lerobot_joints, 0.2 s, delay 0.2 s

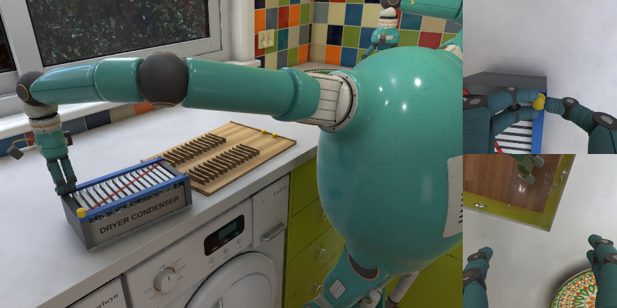R joints 71 104 -36 125 -63 99 -166, 311 -350 200, 1 1 -100, 84 54 1, 126, tips 0 -75 146, 12 74 147, -12 74 147. L joints 89 107 -102 58 -66 84 -26, 295 735 94, -7 1 -100, 99 14 -7, 5, tips 0 13 128, 12 -10 129, -12 -8 129. Torso joints 477. Base. Camera -514 767 525, 77 -46 -45, -52 -85 -3
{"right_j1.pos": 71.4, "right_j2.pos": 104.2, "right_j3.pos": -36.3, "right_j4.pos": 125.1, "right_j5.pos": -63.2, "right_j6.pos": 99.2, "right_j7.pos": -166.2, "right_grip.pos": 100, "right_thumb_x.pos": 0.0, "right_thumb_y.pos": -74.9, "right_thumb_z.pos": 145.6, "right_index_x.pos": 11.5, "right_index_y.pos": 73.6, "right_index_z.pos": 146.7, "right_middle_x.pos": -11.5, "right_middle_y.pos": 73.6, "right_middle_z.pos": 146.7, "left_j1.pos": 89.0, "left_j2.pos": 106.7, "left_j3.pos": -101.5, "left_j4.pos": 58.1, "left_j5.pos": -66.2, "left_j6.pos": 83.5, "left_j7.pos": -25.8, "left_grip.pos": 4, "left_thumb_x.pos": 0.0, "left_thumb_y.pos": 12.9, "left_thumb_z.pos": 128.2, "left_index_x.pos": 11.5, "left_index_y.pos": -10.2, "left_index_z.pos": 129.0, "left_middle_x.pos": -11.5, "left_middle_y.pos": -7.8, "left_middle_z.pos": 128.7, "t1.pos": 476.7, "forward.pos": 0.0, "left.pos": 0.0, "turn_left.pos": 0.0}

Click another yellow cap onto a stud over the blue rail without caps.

{"right_j1.pos": 71.5, "right_j2.pos": 104.5, "right_j3.pos": -36.2, "right_j4.pos": 125.1, "right_j5.pos": -63.0, "right_j6.pos": 99.2, "right_j7.pos": -166.4, "right_grip.pos": 100, "right_thumb_x.pos": 0.0, "right_thumb_y.pos": -74.9, "right_thumb_z.pos": 145.6, "right_index_x.pos": 11.5, "right_index_y.pos": 73.6, "right_index_z.pos": 146.8, "right_middle_x.pos": -11.5, "right_middle_y.pos": 73.6, "right_middle_z.pos": 146.8, "left_j1.pos": 89.5, "left_j2.pos": 107.0, "left_j3.pos": -100.7, "left_j4.pos": 58.2, "left_j5.pos": -67.0, "left_j6.pos": 84.9, "left_j7.pos": -25.7, "left_grip.pos": 0, "left_thumb_x.pos": 0.0, "left_thumb_y.pos": -1.3, "left_thumb_z.pos": 120.4, "left_index_x.pos": 11.5, "left_index_y.pos": 2.7, "left_index_z.pos": 123.1, "left_middle_x.pos": -11.5, "left_middle_y.pos": 2.0, "left_middle_z.pos": 123.9, "t1.pos": 476.4, "forward.pos": 0.0, "left.pos": 0.0, "turn_left.pos": 0.0}
